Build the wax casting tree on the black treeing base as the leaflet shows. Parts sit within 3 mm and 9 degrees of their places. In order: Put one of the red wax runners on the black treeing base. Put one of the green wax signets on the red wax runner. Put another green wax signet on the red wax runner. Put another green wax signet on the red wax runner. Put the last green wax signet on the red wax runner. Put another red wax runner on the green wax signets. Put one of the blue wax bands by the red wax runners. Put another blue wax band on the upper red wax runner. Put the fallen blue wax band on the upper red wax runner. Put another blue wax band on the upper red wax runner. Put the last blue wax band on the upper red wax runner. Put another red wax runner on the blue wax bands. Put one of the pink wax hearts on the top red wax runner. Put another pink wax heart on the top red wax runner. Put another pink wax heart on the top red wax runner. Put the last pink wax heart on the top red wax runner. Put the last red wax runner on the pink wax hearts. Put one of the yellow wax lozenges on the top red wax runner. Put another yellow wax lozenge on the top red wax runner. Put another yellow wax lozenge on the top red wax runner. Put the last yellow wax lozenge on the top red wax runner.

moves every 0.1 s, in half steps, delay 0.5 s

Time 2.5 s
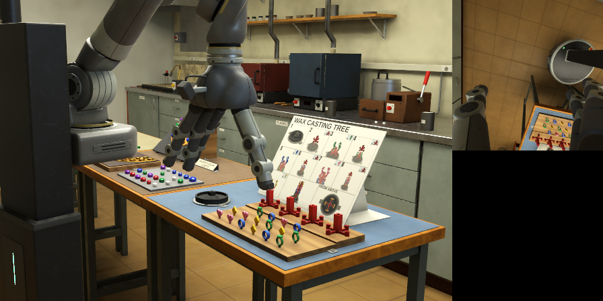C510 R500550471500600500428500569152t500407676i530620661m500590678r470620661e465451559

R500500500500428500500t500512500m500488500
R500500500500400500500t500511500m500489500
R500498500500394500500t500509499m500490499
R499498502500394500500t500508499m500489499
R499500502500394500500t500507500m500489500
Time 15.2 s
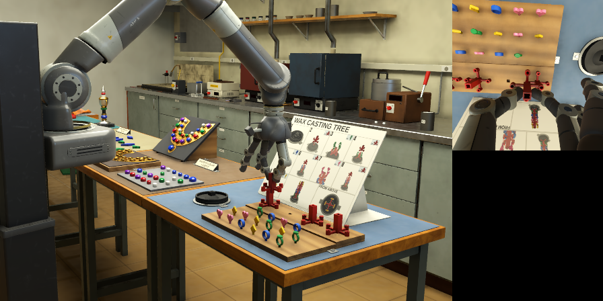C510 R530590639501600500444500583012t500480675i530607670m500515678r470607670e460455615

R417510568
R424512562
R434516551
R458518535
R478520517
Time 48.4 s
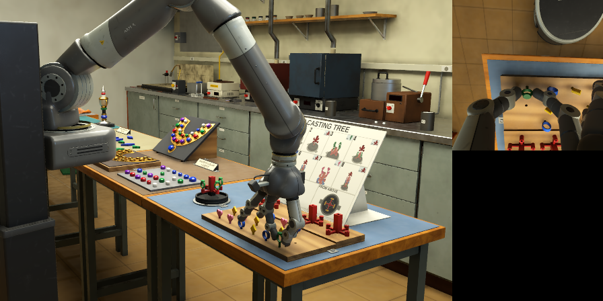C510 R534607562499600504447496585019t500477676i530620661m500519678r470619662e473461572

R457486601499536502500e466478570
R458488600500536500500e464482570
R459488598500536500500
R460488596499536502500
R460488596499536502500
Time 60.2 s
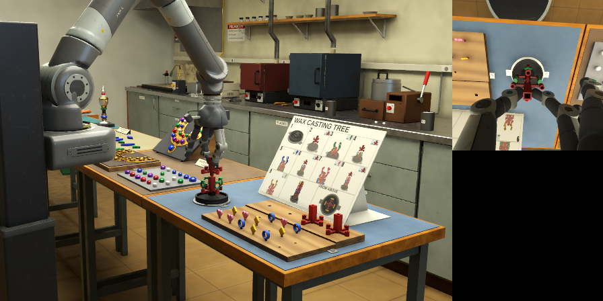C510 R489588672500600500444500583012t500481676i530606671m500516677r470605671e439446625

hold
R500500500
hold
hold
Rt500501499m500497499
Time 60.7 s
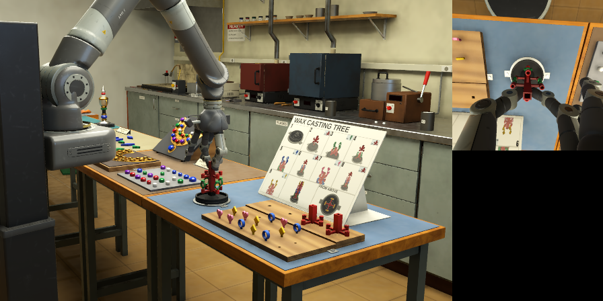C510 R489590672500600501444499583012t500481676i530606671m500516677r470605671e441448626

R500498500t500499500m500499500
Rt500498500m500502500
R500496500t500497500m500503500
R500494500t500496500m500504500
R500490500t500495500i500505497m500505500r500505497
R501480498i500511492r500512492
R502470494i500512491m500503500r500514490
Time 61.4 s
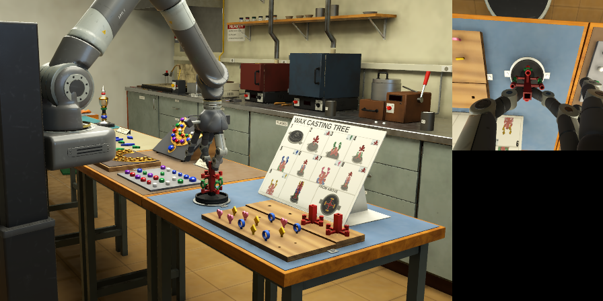C510 R489590672500600501444499583014t500480676i530606671m500517678r470605671e441448626

R517464472498500499500i500511491r500513490
R535466449i500509493r500509493
R550486427i500506495m500501500
R560508414r500503498
R563524411498500499500
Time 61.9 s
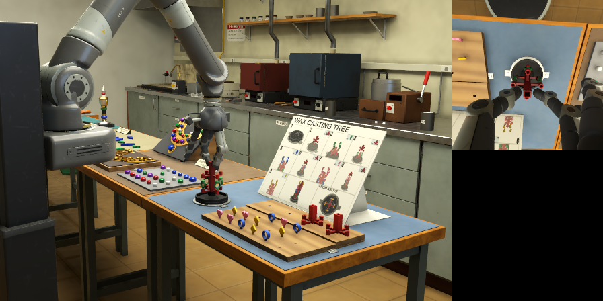C510 R489586672500600501444499583025t500474676i530613667m500522678r470613666e439445624

R561530412496500499500i500503497
R561532412
R561532412r500501499e542520482
R561532412499502497500e542522482
R560532414497500497500
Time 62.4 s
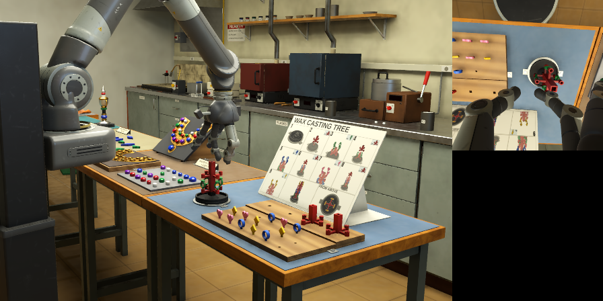C510 R502583654500600500444500583027t500474676i530622659m500524678r470625657e444444615

R560534414r500502498
R557538415
R551542426498502499500
R543542440
R528536462499500497500
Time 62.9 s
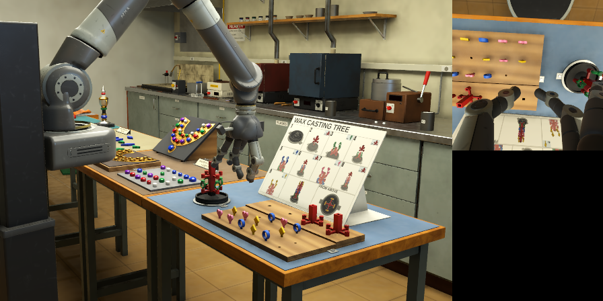C510 R520593628502600498444502583027t500474676i530622659m500524678r470623658e456450609

R512528481
R502514494
R500504500
hold
hold
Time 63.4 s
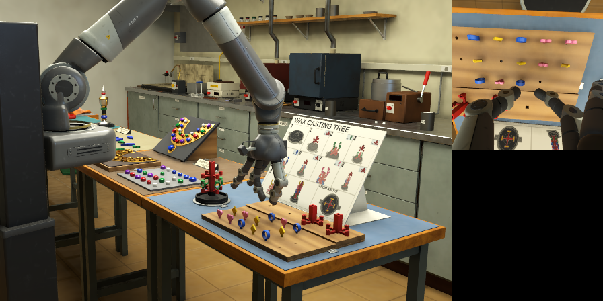C510 R532603610501600497444503583027t500474676i530622659m500524678r470623659e469459602

R500512500498500499500
R500524500496500499500
R500530500
R500526500
R500518500
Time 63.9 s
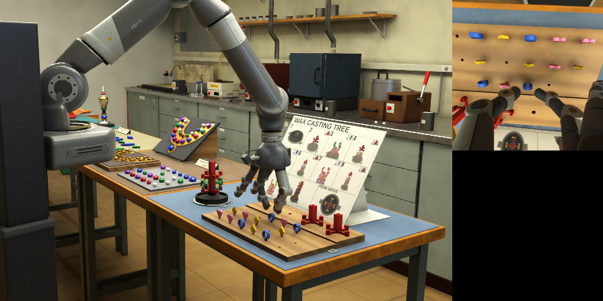C510 R533606609502600497444504583027t500474676i530622659m500524678r470623659e470460602

R500512500
hold
hold
hold
Rt500505500i500502498m500496500r500502498
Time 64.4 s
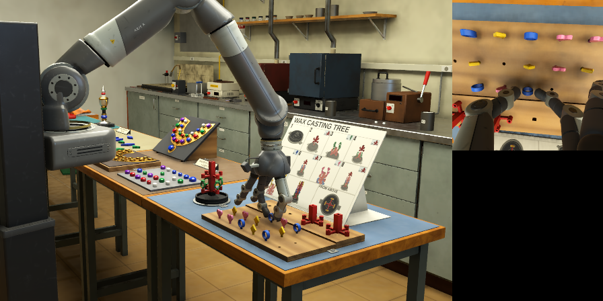C510 R533612609503600495444505583027t500474676i530622659m500524678r470623659e473464604

hold
Rt500505500m500496500
Rt500501500i500503497m500499500
Rt500501499i500502498m500498499r500501499
Ri500500499r500499500
R500492500t500502499i500499500m500497499r500499501
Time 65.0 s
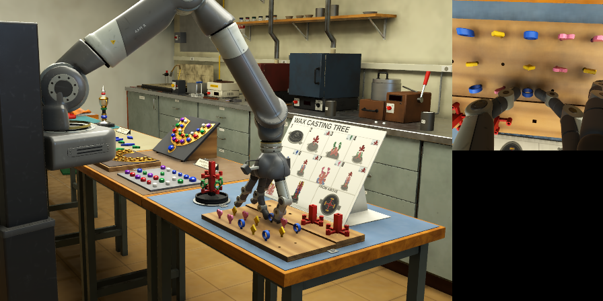C510 R533613609503600495444505583024t500476676i530622660m500522678r470623659e473464604

R500478500
R497458503r500501499
R493434508i500504497
R484418519
R468414537r500499501
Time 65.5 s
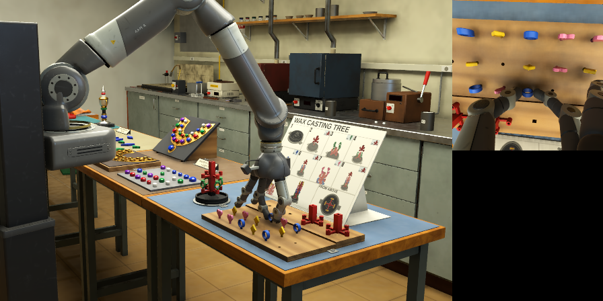C510 R533612609503600495444505583020t500477675i530617663m500521678r470618662e473464604

R453424552r500497502e434450521
R441440567r500498501
R435460577r500499500
R431474580r500499501
R429482581
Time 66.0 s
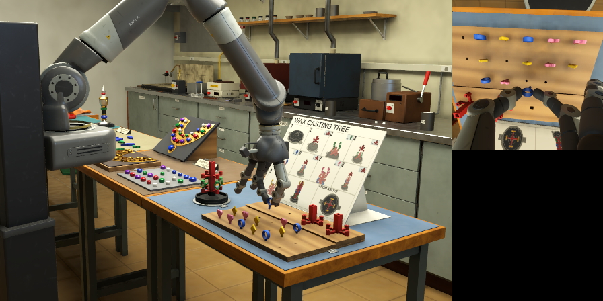C510 R530597612503600496444506583019t500478675i530618663m500520677r470619662e461452603

R428486583
R428488583
R429490581
R429492581
R428498583
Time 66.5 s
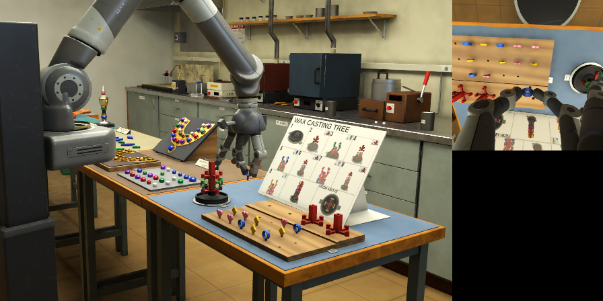C510 R513584631504600495444506583019t500478675i530619662m500520677r470617663e446443610

R433508577
R444522566
R460532547e492514538
R480534522
R495524507
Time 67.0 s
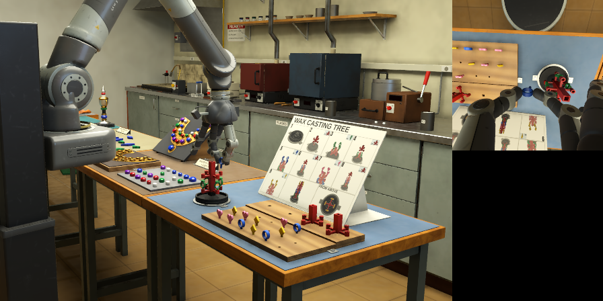C510 R493581654503600495444506583019t500478675i530619662m500520677r470616665e435441618

R500510500
hold
hold
R500502500499500497500
R500504500
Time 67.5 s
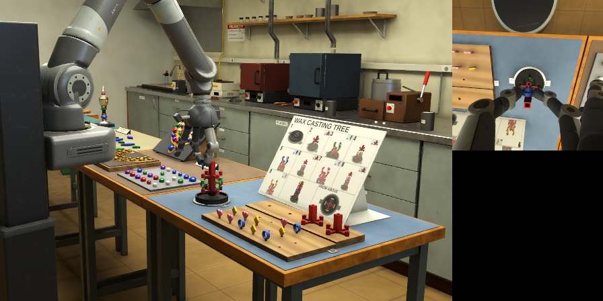C510 R482588667503600495444506583019t500478675i530619662m500520677r470616665e434444626

R500508500499500497500
R500510500
R500512500
R500510500
R500508500r500501499
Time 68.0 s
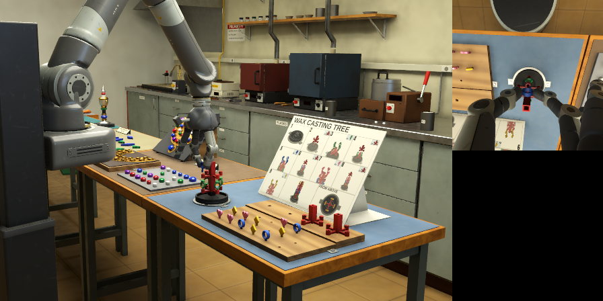C510 R482589667504600495444507583019t500478675i530619662m500520677r470616665e433444626

R500506500
R500504500
Rr500499500
hold
hold
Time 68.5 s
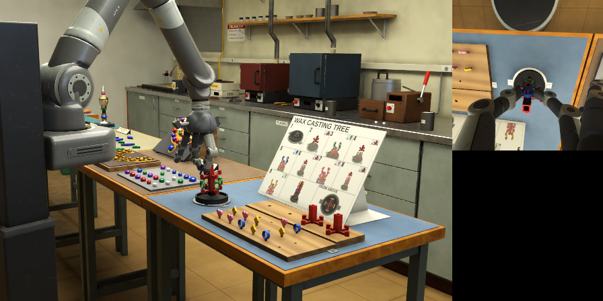C510 R482591667505600494445507583019t500478675i530619662m500520677r470616665e434446628

hold
hold
hold
hold
hold
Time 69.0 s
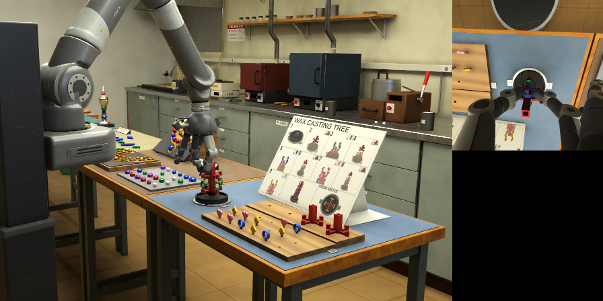C510 R482592667505600495445507583019t500478675i530619662m500520677r470615664e434446628

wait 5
Rt500501500m500499500
R500498500t500501500m500499500
Rt500498500m500501500
R500496500t500497500m500502500
R500494500
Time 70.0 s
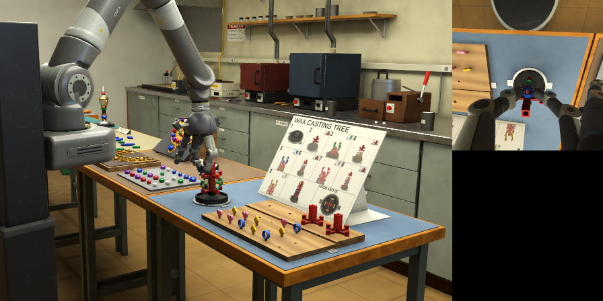C510 R482592667505600495445507583019t500478675i530619662m500520677r470615664e434446628

R501490498m500502500r500501499
R501482498i500503497r500505496
R501472496t500499500i500504496r500507495
R507460481t500499500i500504496m500501500
R515452463501500503500i500505496r500505496
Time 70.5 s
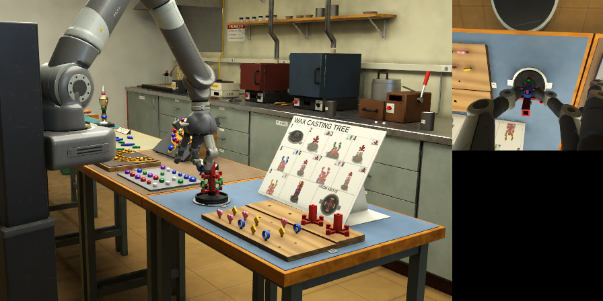C510 R482591667505600495444507583023t500476676i530619662m500522678r470615664e434445628

R526466435503500503500i500503497
R535490413505500504500i500504497r500502498
R538510405505500504500i500505496
R537520407503500503500i500505496r500501499
R537528407503500503500i500504496
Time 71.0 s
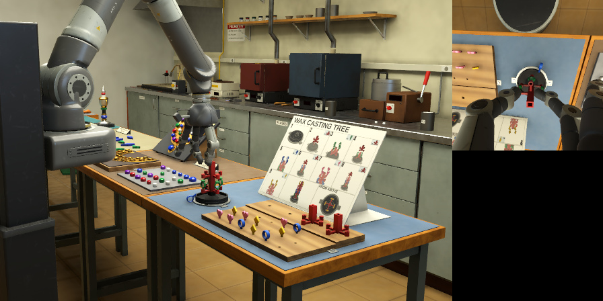C510 R484582663505600495444507583026t500474676i530619662m500523678r470622659e431441621

R537530407503500503500
R537530407503500503500i500502498
R537530407506500502500i500503497
R537532407506502502500
R536532409503502503500i500504496
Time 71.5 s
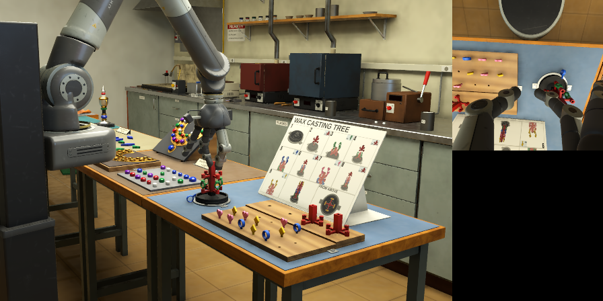C510 R494585639501600499444501583026t500474676i530623658m500524678r470624657e438439609

R537534412503500503500
R537536413504500501500
R530540424e544528464
R524540439502500501500e541528473
R515534463
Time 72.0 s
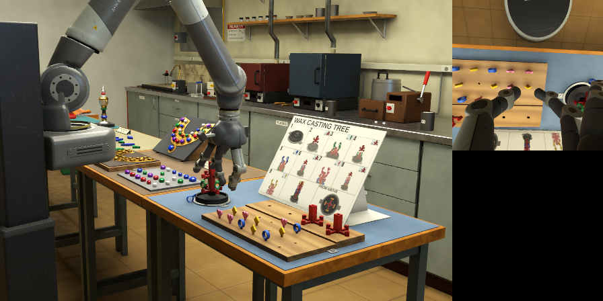C510 R505594611497600504444495583026t500474676i530621660m500524678r470624657e451443597

R507524481
R500514494500500500500
hold
hold
hold
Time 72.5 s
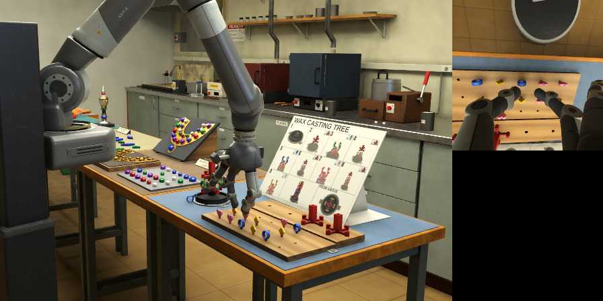C510 R511604595496600506444492583026t500474676i530621660m500524678r470624657e463450588

R500512500
R502524501499500497500
R502528501
R500526500498500499500
R500518500
R500512500
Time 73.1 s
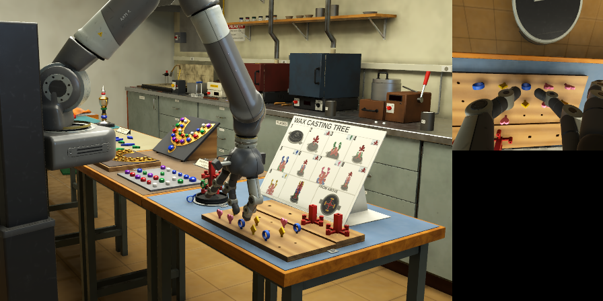C510 R512606594496600507444492583026t500474676i530621660m500524678r470624657e465452587

hold
hold
hold
hold
Rt500504500i500504497m500496500
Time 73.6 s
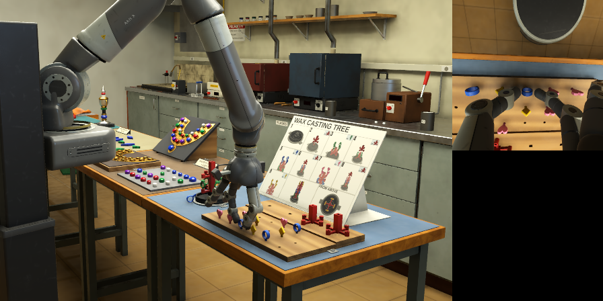C510 R512613594496600505444494583026t500474676i530621660m500524678r470624657e469456588

hold
Rt500504500m500496500
Rt500501500m500499500
Ri500497502m500498499r500497503
Rt500502500i500495504m500496499r500496503
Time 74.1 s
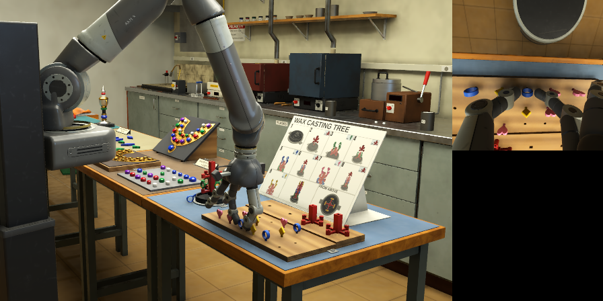C510 R512613594497600505444494583025t500475676i530622660m500523678r470624657e469456588

R500492500i500494505r500495504
R500478500i500495504m500497499r500495504
R499458508t500502499i500496503
R495436524i500497502r500497503
R490428546r500497502
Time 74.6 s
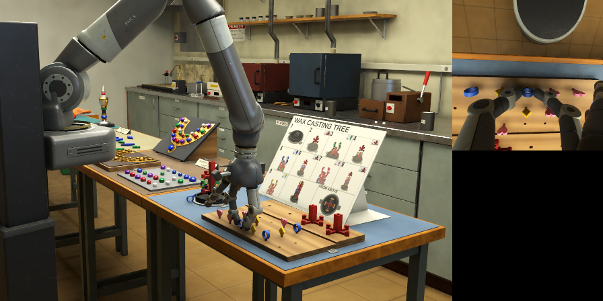C510 R512613594497600505444494583020t500477676i530622659m500521678r470622659e469456588

R485434571
R483448592
R483460603
R481470607
R479474606
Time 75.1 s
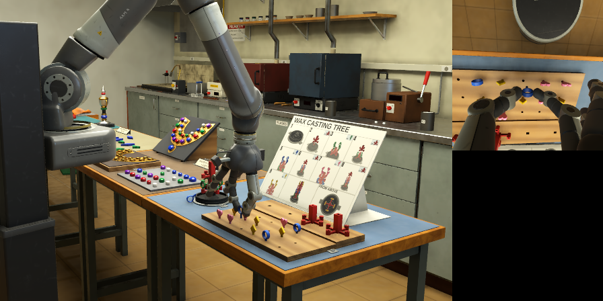C510 R511600599497600506444494583020t500477676i530616664m500520678r470617663e459448590

R479476606e474496548
R479478608
R481478608
R481478607
R481480607
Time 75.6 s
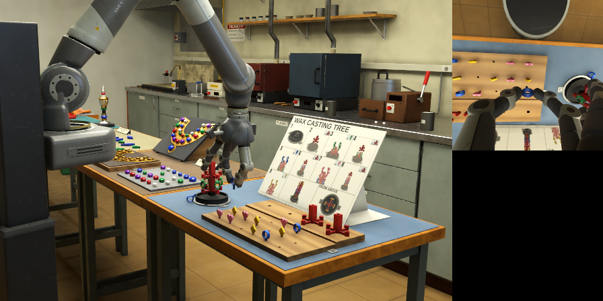C510 R505588630497600505444494583020t500477676i530616664m500520678r470615664e449443602

R481486608
R481498602
R482514588
R488524564
R494530532
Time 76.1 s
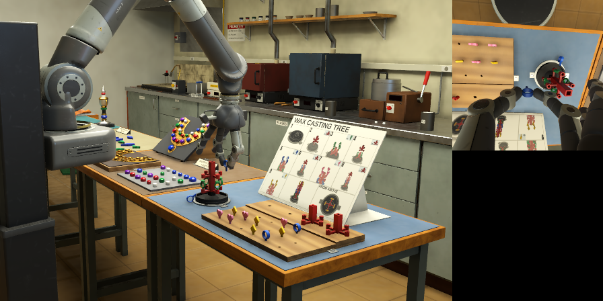C510 R500582659497600505444494583020t500477676i530616664m500520678r470615664e444444615

R499524508
hold
R501502498
hold
hold
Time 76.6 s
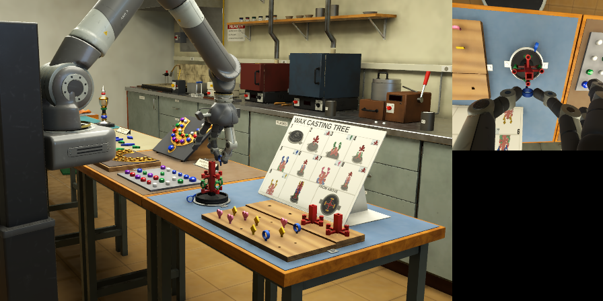C510 R496587677496600505444494583020t500477676i530616664m500520678r470615664e445450625

R499502497503500499500
R499506497506500500500
R501510498
R501512498
R500512500
R500510500
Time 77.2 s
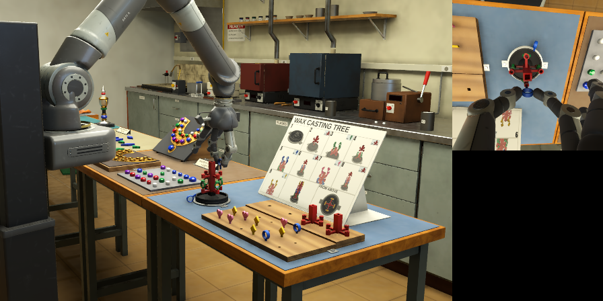C510 R496588677497600506444494583020t500477676i530616664m500520678r470615664e446450625

R503508499
R503506499
R500504500
hold
hold
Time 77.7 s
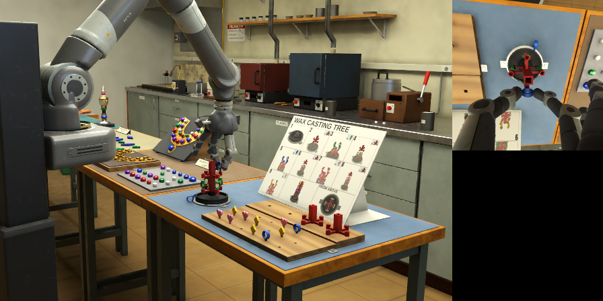C510 R496591676496600508444491583020t500477676i530616664m500520678r470615664e448451625

hold
R500498500t500501500m500499500
Rt500501500m500499500
R500496500t500498500m500502500
R500496500t500497500m500503500
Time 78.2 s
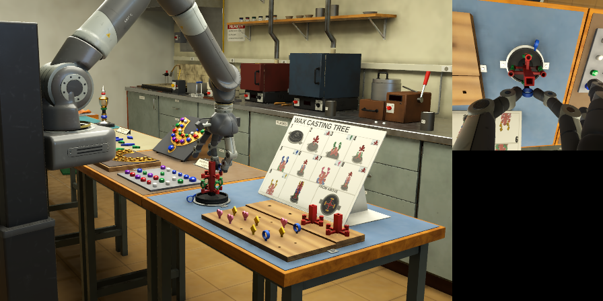C510 R497592676496600508444491583020t500477676i530616664m500520678r470615664e448452625

R500494500
R500490500500502500500i500502499r500502499
R498480499500504500500i500505496r500505496
R496470499497510501500t500499500i500506495r500507495
R490462498494520504500i500506495r500506495
R482458497491532507500r500505497
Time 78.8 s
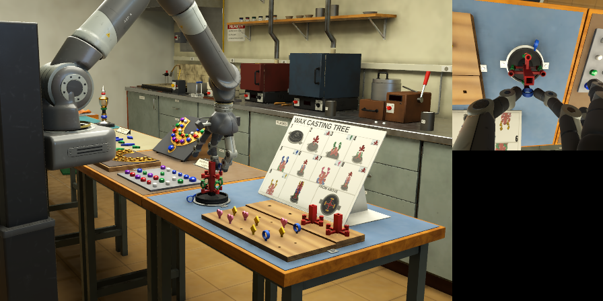C510 R497591676496600508444491583024t500476676i530616664m500523678r470615664e448451625

R472460495491536507500i500503498
R464470492491536507500r500502499
R460478493490536504500
R460486493490536504500
R460490493489536506500e470494512
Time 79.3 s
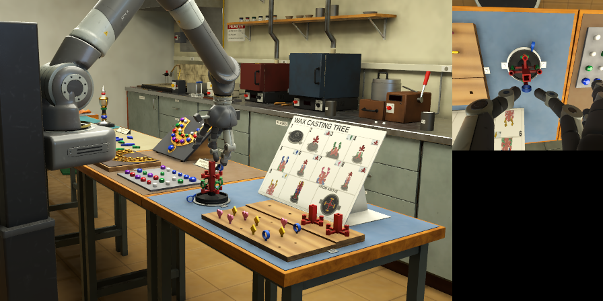C510 R495584676495600506455493589026t500474676i530622659m500524678r470622659e443447624

R460492493487536506500
R459494495488534504500
R460498493488534502500
R461500491488536502500
R462500493488536504500
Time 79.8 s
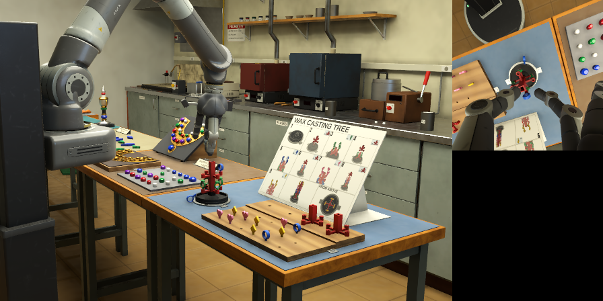C510 R485577674491600499489500599027t500474676i530625657m500524678r470625657e434444625

R462500493486536503500
R462502493487534501500
R462502492487534499500
R460504493487534499500
R462506493487536501500
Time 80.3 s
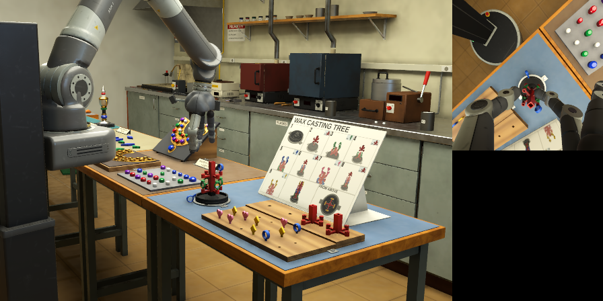C510 R473576672487599492523511597027t500474676i530624657m500524678r470625657e427442627

R464508494485536500500
R464510492486534499500
R462514492486534497500
R462516493486534499500
R464520494486534499500
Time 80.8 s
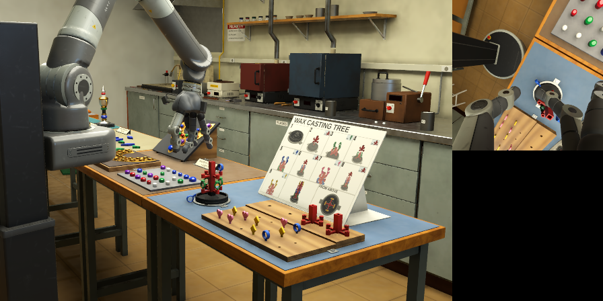C510 R463577670483597485554522581027t500474676i530624657m500524678r470625657e422442630

R468524494484534496500
R468528494484532496500
R472534495484532496500
R478540496483534495500
R482544497483534493500
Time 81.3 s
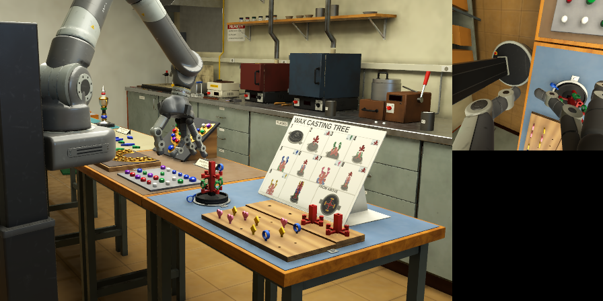C510 R452580668478595479578530555027t500474676i530624657m500524678r470625657e418444635

R486546499485532494500
R492542499487526495500e495534541
R498534499491520496500e495530535
R500518500e498516516
R500504500499502497500e499504502
